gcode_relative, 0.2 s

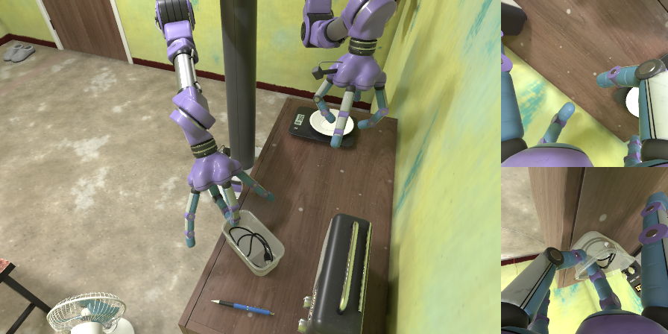R 891 -82 50, 49 27 -83, 73 40 56, 0, tips 0 -9 178, 122 0 175, 0 11 179, -115 0 177. L 720 234 198, 21 -3 -98, -49 -87 -8, 56, tips 0 38 168, 145 0 159, 0 -38 168, -146 0 157. Camera 1344 -76 720, -68 6 -73, 9 100 0

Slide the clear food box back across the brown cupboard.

T1 G91 G1 X0.0 Y-0.7 Z0.9 A0.0 B0.1 C-0.5 S0.0
T1 M100 (thumb) 0.0 -5.5 2.9
T1 M100 (index) -4.0 0.0 3.1
T1 M100 (middle) 0.7 10.1 5.1
T2 G91 G1 X0.0 Y0.0 Z0.0 A0.0 B0.0 C0.0 S56.4
